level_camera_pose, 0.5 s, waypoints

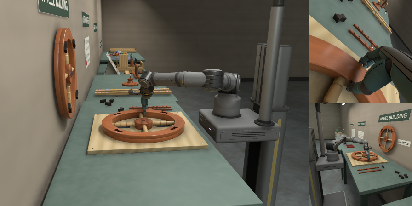R -46 419 1410, 0 100 0, -1 0 100, 39, tips 12 12 104, 18 63 105, 4 63 105. Base. Camera 463, 0 26 97, 100 -1 0
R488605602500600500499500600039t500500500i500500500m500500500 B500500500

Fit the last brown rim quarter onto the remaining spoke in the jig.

R488605603500600500499500600046t500496500i500504500m500504500
